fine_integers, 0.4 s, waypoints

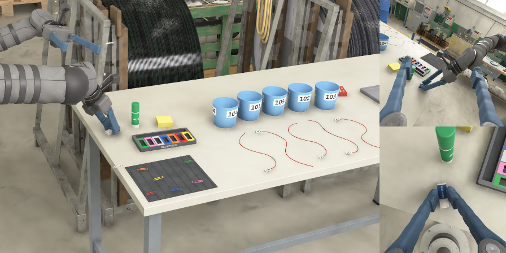R 511 257 21, 38 31 -87, 64 -77 0, 17. L 420 404 244, 55 -83 -7, -79 -55 28, 124. Camera 409 -1595 1007, 17 87 -47, 98 -17 5
51081,25704,2115,-27180,-9757,-7108,1738,42028,40376,24410,17356,-6314,13868,12400

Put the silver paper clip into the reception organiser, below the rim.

51098,25658,3015,-27162,-9734,-7121,3152,42028,40373,24407,17353,-6312,13869,12400
